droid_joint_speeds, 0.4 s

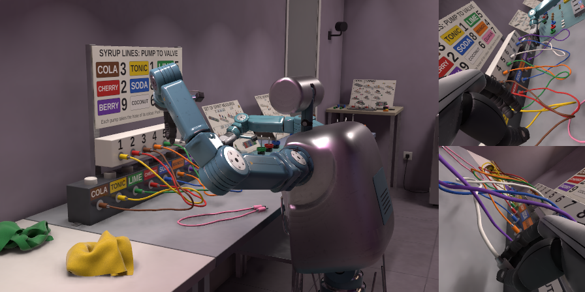R joints 115 60 -99 71 151 -68 -86, 609 -297 73, 20 33 -92, 10 93 36, 10, tips 15 33 124, 23 58 126, 6 58 125. L joints 147 81 -81 95 129 -94 -21, 423 369 288, 9 -17 -98, -58 79 -19, 25, tips 15 -27 124, 24 -67 126, 6 -67 125. Torso joints 151. Base. Camera -335 1575 520, 44 -88 -18, -89 -45 0

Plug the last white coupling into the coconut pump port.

[-0.27, -0.28, 0.44, -0.25, -0.16, -0.19, -0.01, 1.00, 0.000, 0.000, 0.000, 0.000, 0.000, 0.000, 0.000, 0.000, 0.000, 0.00, 0.00, 0.00, 0.01, 0.00, 0.00, 0.00, 0.74, 0.000, 0.000, 0.000, 0.000, 0.000, 0.000, 0.000, 0.000, 0.000, 0.002, 0.000, 0.000, 0.000]
